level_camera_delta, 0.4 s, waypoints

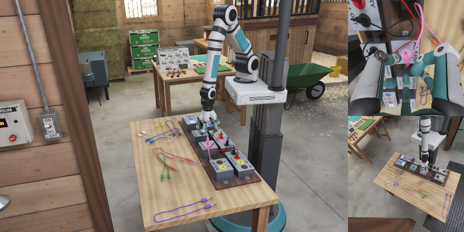R 160 744 1348, 0 100 1, -73 0 69, 45, tips 0 -30 146, 26 -8 108, 18 25 147, -18 25 147, -26 -8 108. Base. Camera 891, -2 42 91, 100 5 0

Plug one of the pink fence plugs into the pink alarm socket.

R500523500500500500499t500500500i500500500m500500500r500500500l500500500
